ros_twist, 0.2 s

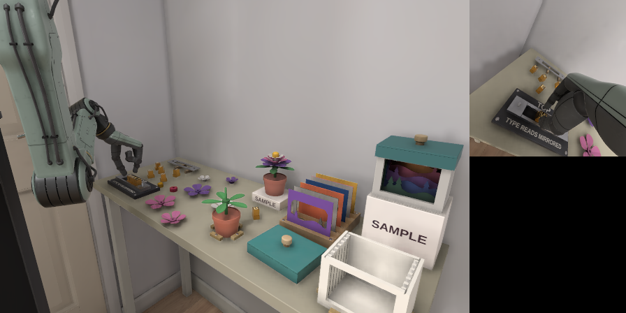R 127 437 66, 0 0 -100, 84 55 0, 10, tips 19 36 149, 21 76 151, 8 54 76, -13 52 68. Base. Camera 347 -583 419, 16 94 -30, 98 -17 -1

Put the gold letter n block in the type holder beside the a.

twist: {linear: {x: 0.029, y: 0.060, z: 0.052}, angular: {x: -0.10, y: -0.08, z: 0.96}}
gripper: {position: 0.013}
thumb: {thumb_x: 0.000, thumb_y: 0.000, thumb_z: 0.000}
index: {index_x: 0.000, index_y: 0.000, index_z: 0.000}
middle: {middle_x: 0.000, middle_y: -0.005, middle_z: 0.030}
ring: {ring_x: 0.000, ring_y: -0.001, ring_z: 0.019}
cmd_vel: {linear: {x: 0.000, y: 0.000}, angular: {z: 0.00}}
